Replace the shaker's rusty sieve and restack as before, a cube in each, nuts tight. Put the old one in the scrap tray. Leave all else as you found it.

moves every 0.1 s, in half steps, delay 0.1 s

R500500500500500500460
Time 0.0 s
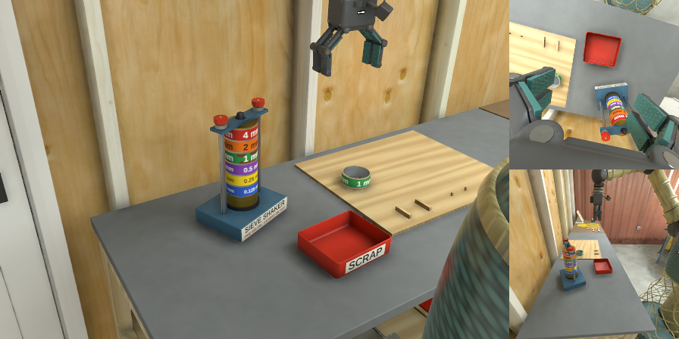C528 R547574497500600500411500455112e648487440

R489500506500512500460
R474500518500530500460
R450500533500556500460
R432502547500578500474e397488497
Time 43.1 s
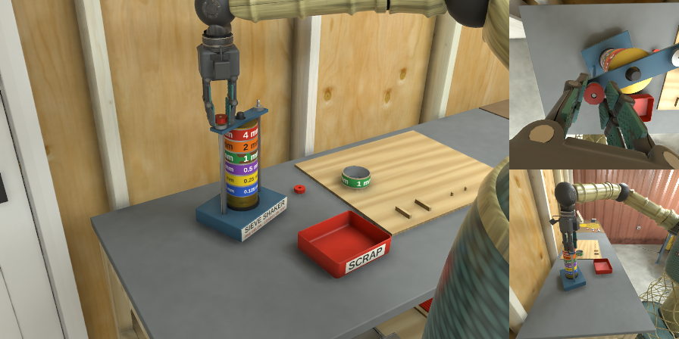C528 R481601504499600500597501525029e598534475

hold
hold
R499500498500500500500
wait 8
R499502498499506498513
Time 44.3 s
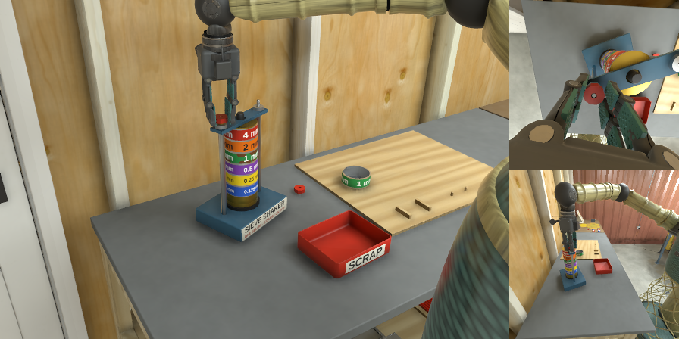C528 R481601504499600500596501528029e598534475

R499502498499520498500
R498502496499554498500
R499500498500586500500e491476487
R499498498500600500500
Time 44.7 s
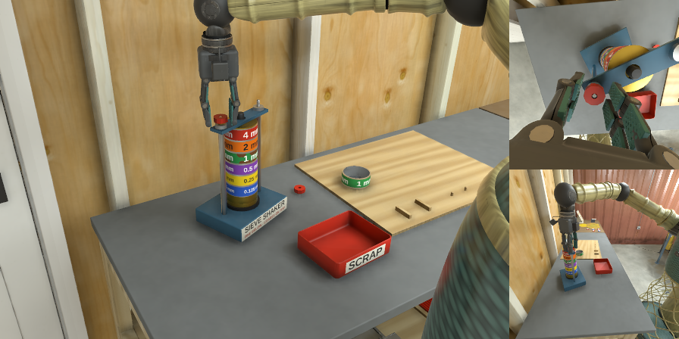C528 R481601504500600500600500508042e597533474

R500500500500602500500e492474484
R500498500502606499500
R500500500500610500500e490470481
R499498498500610500500
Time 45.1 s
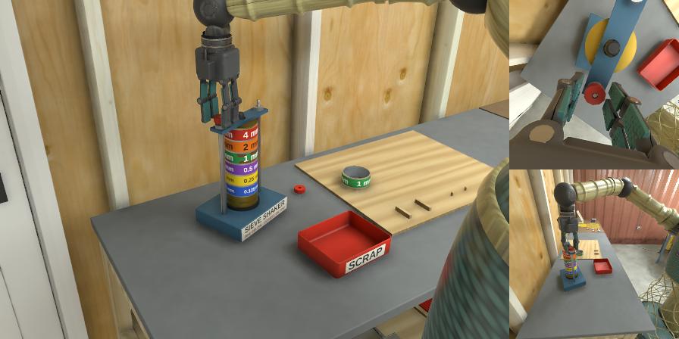C528 R481601504500600500577500436042e595526470

R502500499500608500500e486470478
R500498500500608500500
R499498498500608500500e484468474
R499498498502610499500
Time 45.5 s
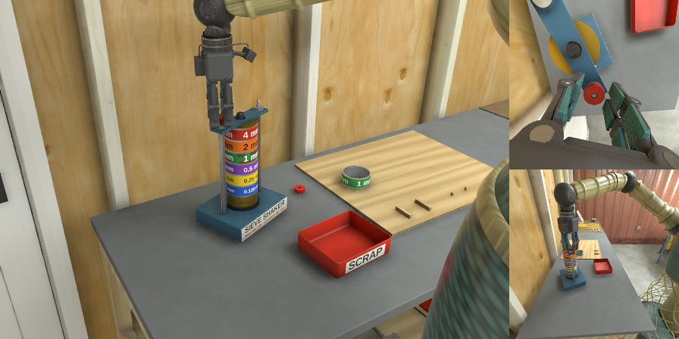C528 R481601504500600499505499400042e592519465

R502500499502610499500e480466470
R499498498501608502500
R500498500501608502500
R500498500500608500500e472470465
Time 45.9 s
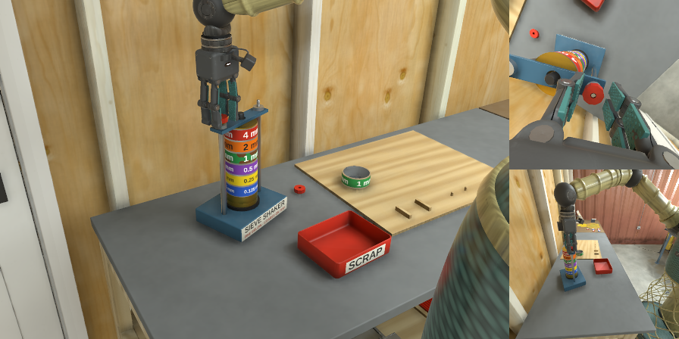C528 R481601503500600500429500429042e588512458

R499498498500610500500
R500500500500610500500e468472460
R500498500500610500500
R499498498500610500500e463476456
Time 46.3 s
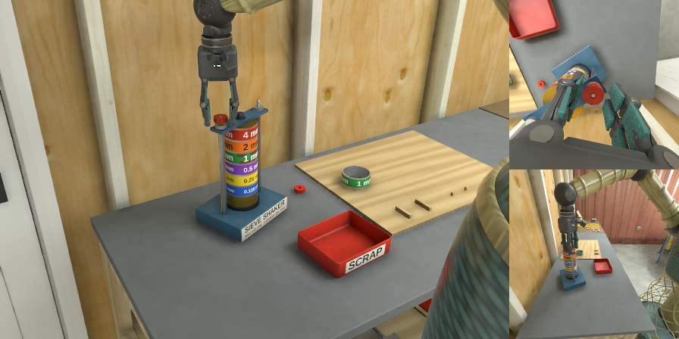C528 R481601504500600500400500504042e581505450

R499498498502608499500
R500500500502608499500e460480453
R500498500500608500500
R502500499500608500500
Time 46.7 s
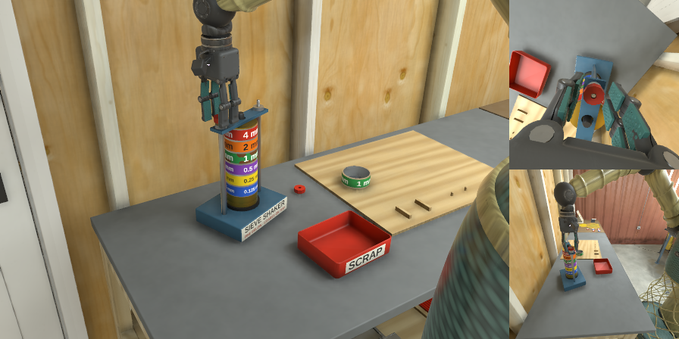C528 R481601503500600500436500577042e573500440

R500500500502606499500e457488453
R499498498502570499500
R500498500500528500500
hold
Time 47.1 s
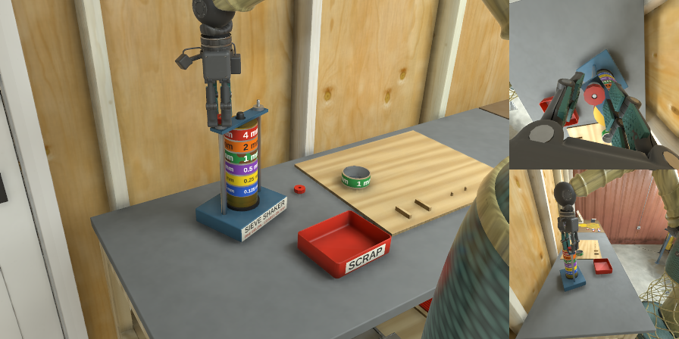C528 R481601503500600500502500600042e565498431

R501500502500500500500
R499500498500500500481
R499500498500496500500
R500500500500486500500
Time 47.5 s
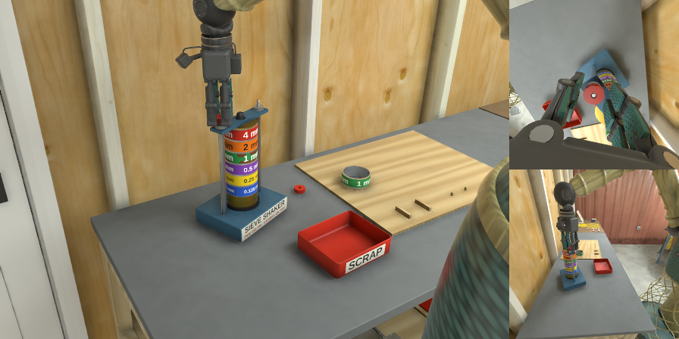C528 R481601504500600500504500600041e564498431

R501500497500454500500
R501500497500416500500
R502502499500396500493e546512548
R502502499500390500500
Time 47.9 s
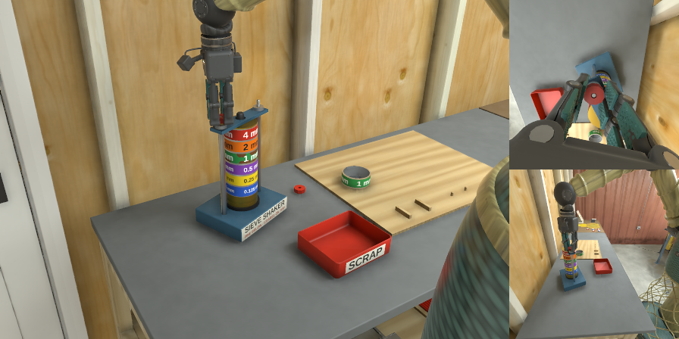C528 R481601504500600500471500596028e568498434

R500502500498388501500
R500502500497388499500e545526556
R500502500497390499500
R500502500497392499500
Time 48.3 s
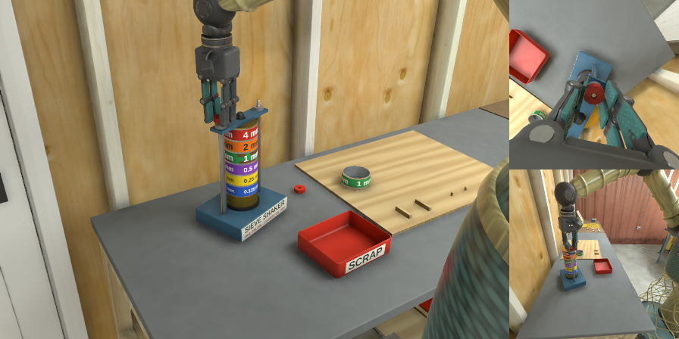C528 R481601503500600501409500542027e577502445

R500502500497390499500e536534547
R500502500497390499500
R500502500497390499500e529538543
R500502500499390498500
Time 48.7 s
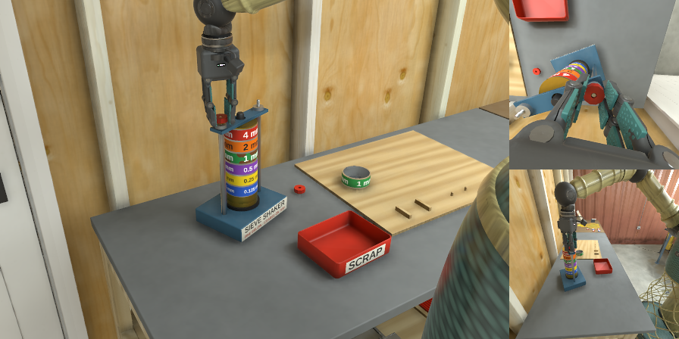C528 R481601503500600500408500462027e585508454

R498502501500390500500e526540541
R498502501500392500500
R498502501499390498500
R498502501499390498500e518538531
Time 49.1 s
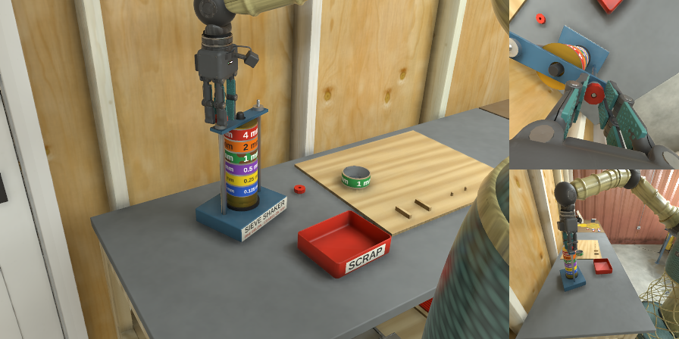C528 R481601503500600500466500406027e591516462

R497502499500390500500
R500502500498390501500
R497504499498390501500e514540527
R497504499498390501500
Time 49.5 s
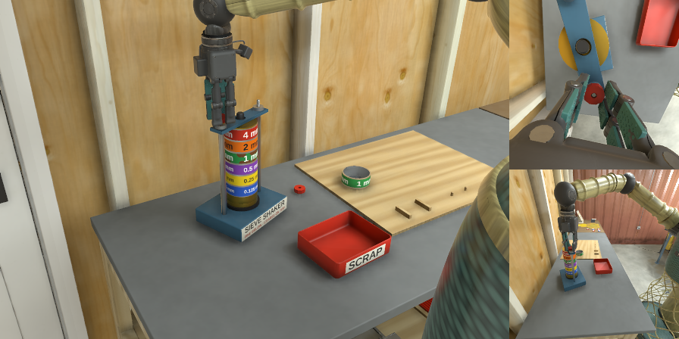C528 R481601504500600500546500411027e594523468

R497504499497392499500e509538522
R499504498499394498500
R499504498497396499500e508534519
R499504498497396499500
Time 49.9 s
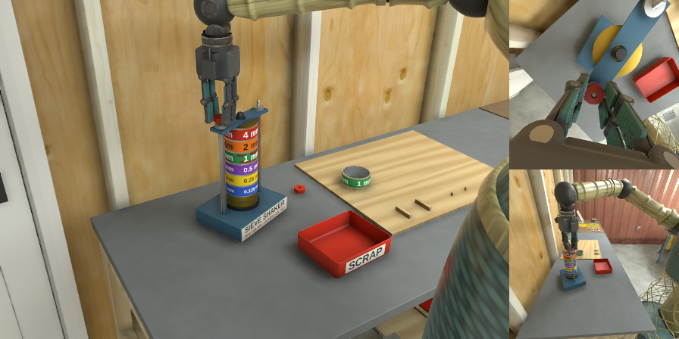C528 R481601504500600501596500473027e597530472

R499504498499422498500e503528514
R499504498499464498500
hold
hold
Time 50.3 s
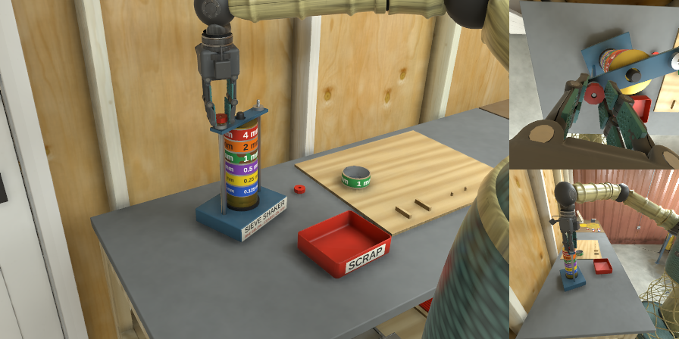C528 R481601504500600500596500527027e598535475

R499504498499506498515
R499504498499518498500
R499504498500554500500
R500500500500588500500e494476488
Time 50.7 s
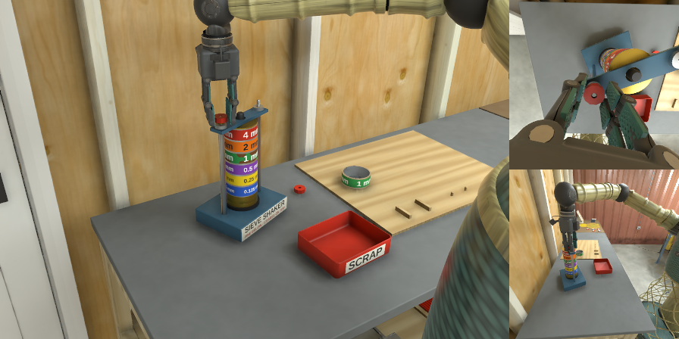C528 R481601504500600500598500522040e597535475

R499496498500602500500
R499498498500604500500e491472482
R499500498500604500500
R500500500500606500500e490470481
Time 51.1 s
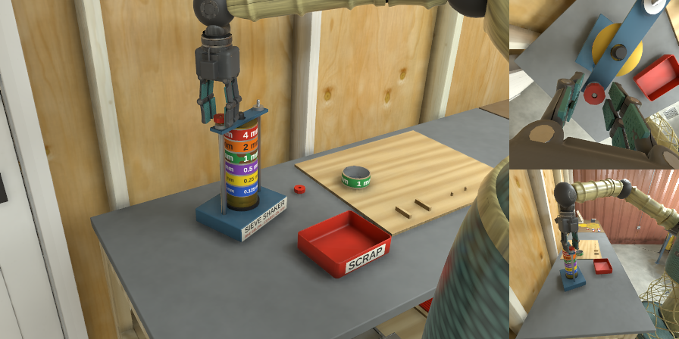C528 R481601503500600500588500452042e596529472

R500498500500608500500
R500498500500608500500e488468477
R500498500502610499500
R502498499502610499500e484466474
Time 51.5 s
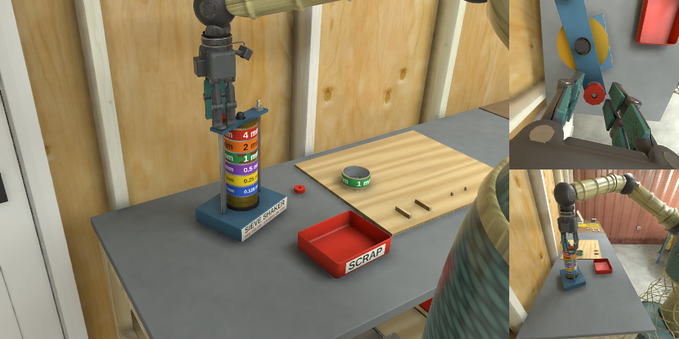C528 R481601504500600500515500401042e592520465

R499498498501608502500
R500500500501608502500e482468471
R500498500500610500500
R499500498500610500500e475468466
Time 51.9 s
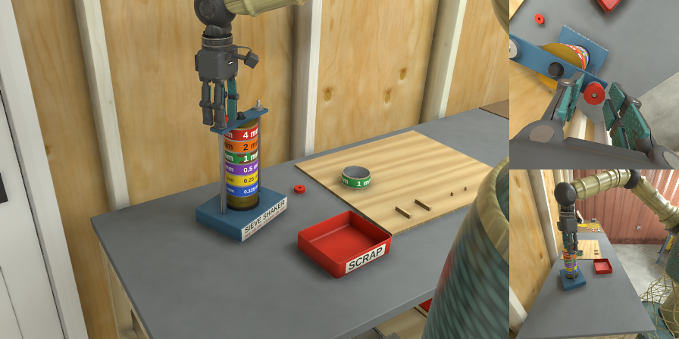C528 R481601504500600500446500416042e590514461

R499498498500610500500
R500500500500608500500e472470463
R500498500500608500500
R500498500502610499500e467472459
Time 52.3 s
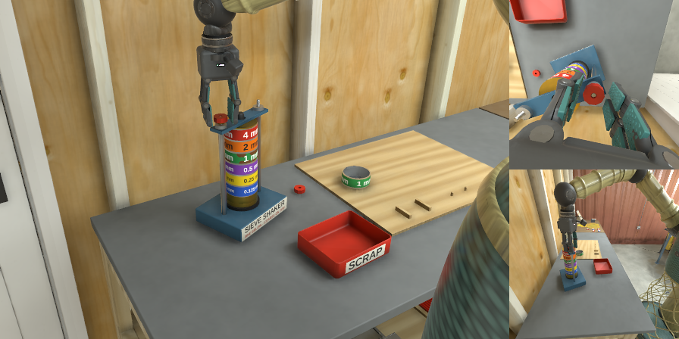C528 R481601504500600500401500484042e584507453

R499498498502608499500
R499498498500608500500
R502500499500610500500e462478454
R500498500500608500500
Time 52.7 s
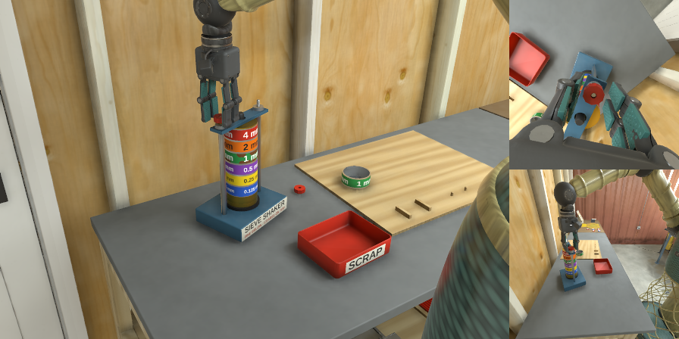C528 R481601503500600500421500562042e576501443

R500500500500608500500
R499500498502606499500e456488451
R499498498502572499500
R499498498500528500500
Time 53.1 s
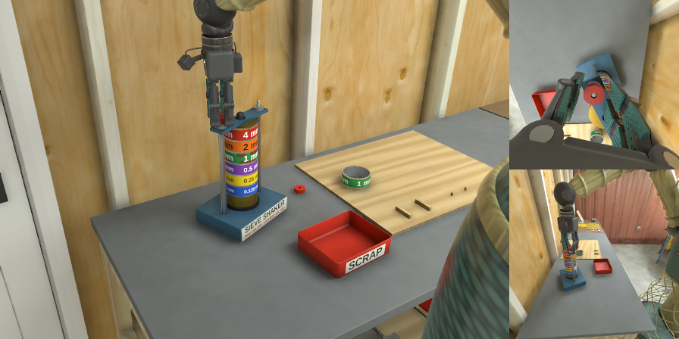C528 R481601504500600500491500600042e566498433

hold
hold
R499500498502494499481
R499500498502482499500
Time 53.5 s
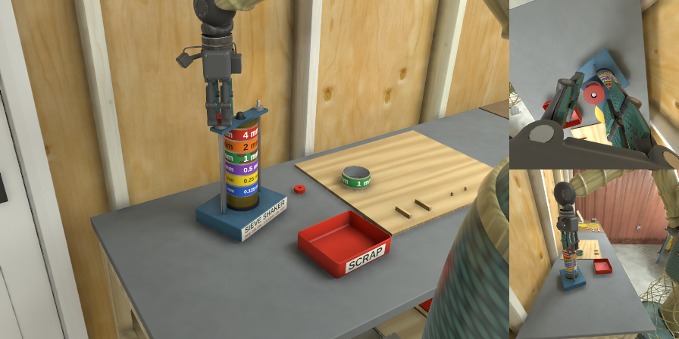C528 R481601504500600500504500600042e565498431

R500500500500446500500
R503500501498410501500e541510544
R502502499498392501493
R500502500498390501500e546520553
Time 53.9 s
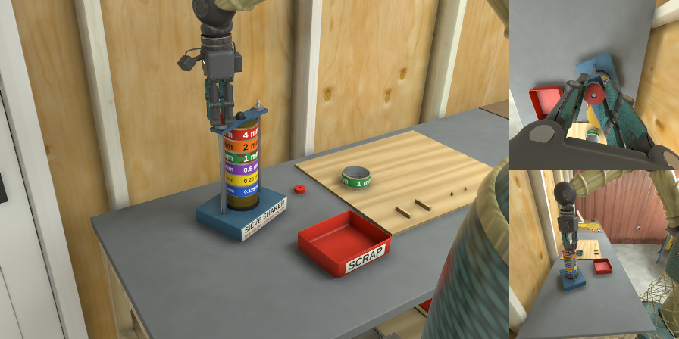C528 R481601504500600500466500594027e569499436

R500502500499392498500
R500502500499390498500e543526552
R500502500497390499500
R500502500497392499500
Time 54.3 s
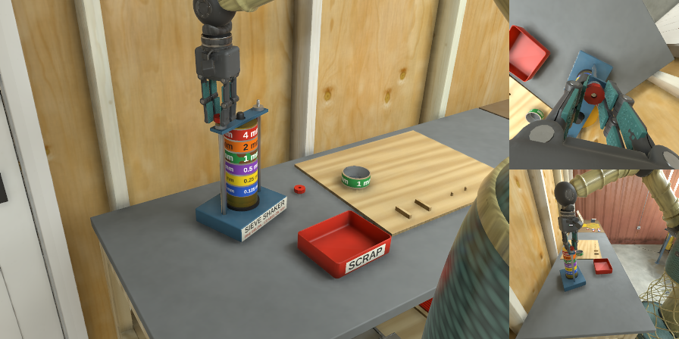C528 R481601503500600501404500528027e581504449

R500502500497392499500e533534546
R500502500499390498500
R500502500499390498500e529538542
R500502500499390498500
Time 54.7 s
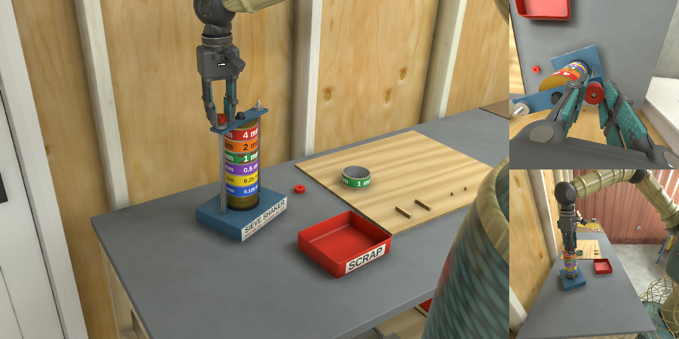C528 R481601503500600500409500458027e586509455

R500502500497390499500
R500502500498390501500e520538535
R500502500500390500500
R500502500500390500500e517538532
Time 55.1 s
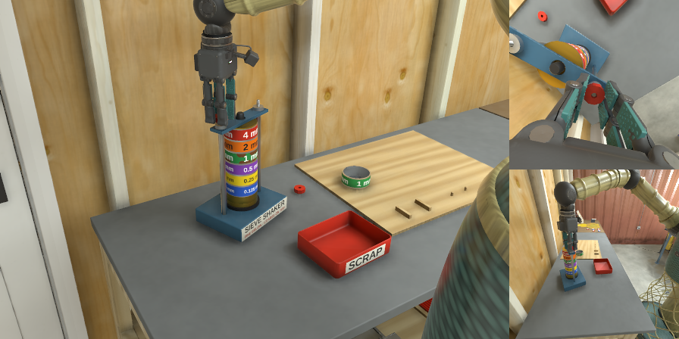C528 R481601504500600500470500405027e591517463

R500504500499390498500
R500504500499390498500e512538528
R500504500497390499500
R500502500497392499500e511536521
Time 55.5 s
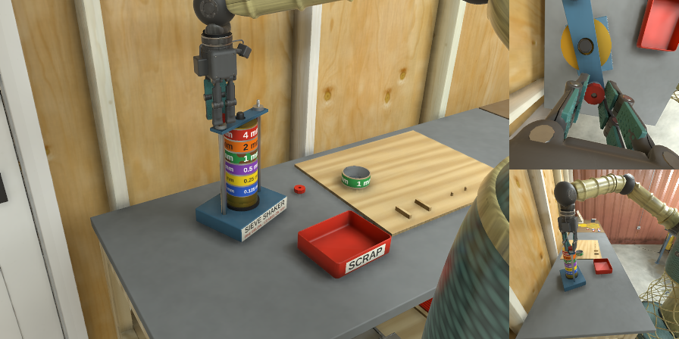C528 R481600504500600501551500414027e595524469

R499502498499394498500
R499500498499396498500e508532519
R499498498498396501500
R500496500498400501500e508528516
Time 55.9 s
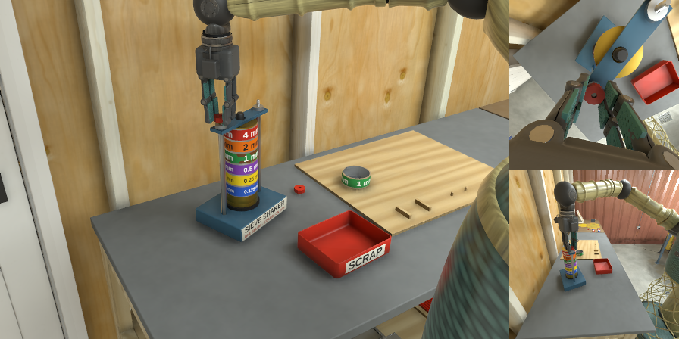C528 R481600504500600500597500477027e597531473

R500498500500432500500
R499498498500474500500
hold
hold
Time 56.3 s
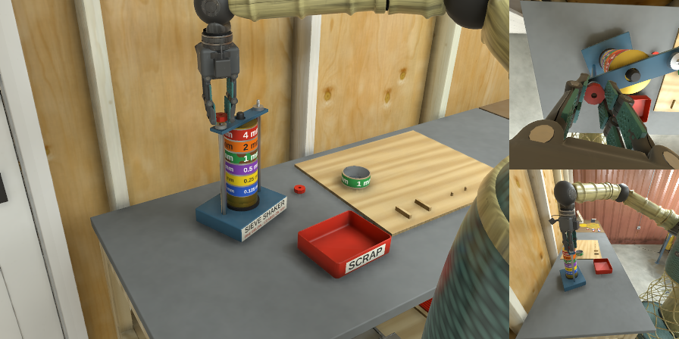C528 R481600504500600500596500527027e598535475

R500486500500500500500
R501472497
R501462479502506499500
R500464457502512499500
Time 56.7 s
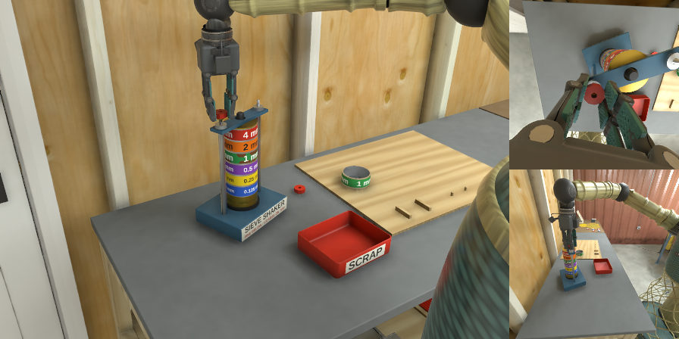C528 R481597503500600500596500527027e598533474

R499478426500518500500e510472488
R500498401498524501500e512474489
R500516387498528501500e510472488
R500530385499530498500e502474487
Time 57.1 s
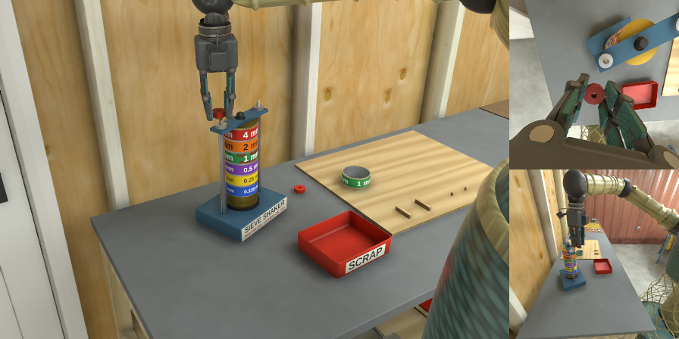C528 R481593488500600501599500514027e600527471

R501550389499530498500e494482489
R500570396498530501500e486492491
R501588416498530501500e482502496
R500600432498530501500e475512500
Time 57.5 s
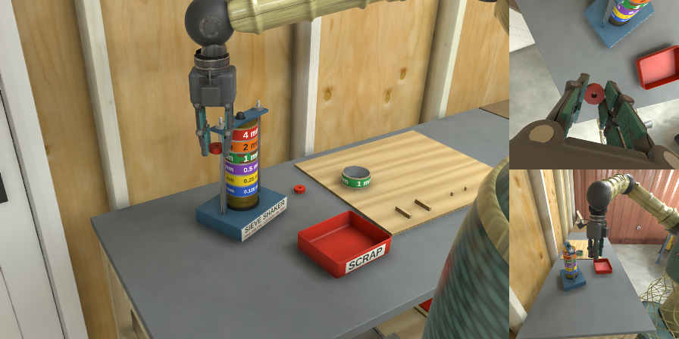C528 R481603465500600501600500491027e599522469

R498610449498528501500e468522503
R499616464498528501500e464528505
R502620478500530500500e463536508
R502622487500530500500e462542509
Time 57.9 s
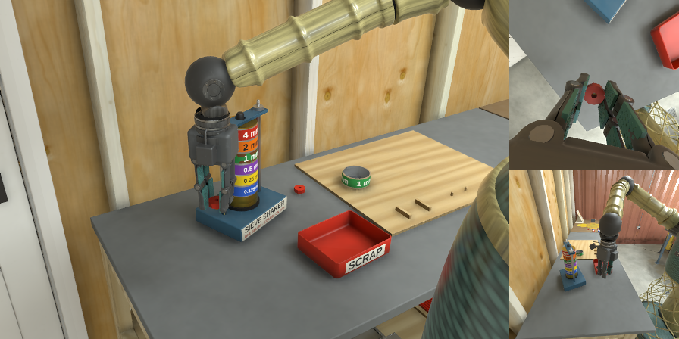C528 R481627453500600500595500469027e592526469

R502622495500530500500e459546508
R499618498501528502500e461546507
R499606498501526502500e464544505
R502590499500522500500e468540503
